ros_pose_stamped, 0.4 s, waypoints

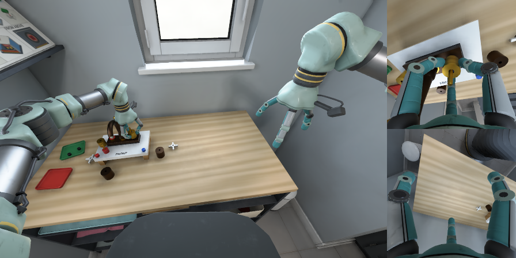R 439 -282 321, 0 0 -100, 0 100 0, 142, tips 0 -82 147, 71 41 147, -71 41 147. L 620 309 116, -1 4 -100, 32 -95 -4, 31, tips 0 24 146, 20 -11 146, -20 -12 146. Base. Camera 110 -1 627, 72 -1 -69, -1 -100 0
right_pose: {position: {x: 0.4389, y: -0.2822, z: 0.3208}, orientation: {x: 0.000, y: -1.000, z: -0.001, w: 0.001}}
right_gripper: {position: 0.1421}
right_thumb: {thumb_x: 0.0000, thumb_y: -0.0818, thumb_z: 0.1467}
right_index: {index_x: 0.0707, index_y: 0.0408, index_z: 0.1467}
right_middle: {middle_x: -0.0707, middle_y: 0.0408, middle_z: 0.1467}
left_pose: {position: {x: 0.6203, y: 0.3090, z: 0.1164}, orientation: {x: -0.987, y: -0.160, z: 0.000, w: 0.022}}
left_gripper: {position: 0.0308}
left_thumb: {thumb_x: 0.0000, thumb_y: 0.0240, thumb_z: 0.1462}
left_index: {index_x: 0.0204, index_y: -0.0114, index_z: 0.1464}
left_middle: {middle_x: -0.0198, middle_y: -0.0115, middle_z: 0.1459}
base: {forward: 0.0000, left: 0.0000, turn_left: 0.000}

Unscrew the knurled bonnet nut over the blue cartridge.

right_pose: {position: {x: 0.4392, y: -0.2823, z: 0.3213}, orientation: {x: 0.000, y: -1.000, z: 0.000, w: 0.001}}
left_pose: {position: {x: 0.6208, y: 0.3090, z: 0.1172}, orientation: {x: -0.991, y: 0.130, z: 0.005, w: 0.023}}
left_gripper: {position: 0.0276}
left_thumb: {thumb_x: 0.0000, thumb_y: 0.0221, thumb_z: 0.1457}
left_index: {index_x: 0.0167, index_y: -0.0088, index_z: 0.1446}
left_middle: {middle_x: -0.0168, middle_y: -0.0101, middle_z: 0.1450}
